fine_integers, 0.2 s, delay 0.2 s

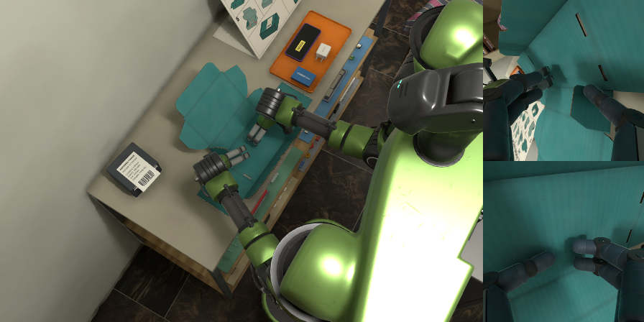R 456 -192 809, 18 38 -91, 3 92 39, 19, tips 0 -18 128, 12 18 131, -12 18 131. L 468 -79 865, -10 -72 -69, 60 51 -62, 52, tips 0 35 145, 12 -34 147, -12 -34 146. Base. Camera 83 360 2325, 23 -28 -93, -84 -54 -5
45650,-19187,80945,1022,29149,5896,1869,0,-1782,12826,1152,1797,13076,-1151,1797,13076,46833,-7919,86474,9291,25915,-11544,5180,0,3472,14512,1151,-3430,14660,-1151,-3407,14640,0,0,0

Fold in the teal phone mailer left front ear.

45261,-19167,79762,1016,29178,6076,4209,0,-4132,13731,1152,1834,13064,-1151,1834,13064,40881,-621,86590,9304,25916,-11577,5298,0,3574,14561,1151,-3465,14665,-1151,-3442,14645,2,8,0
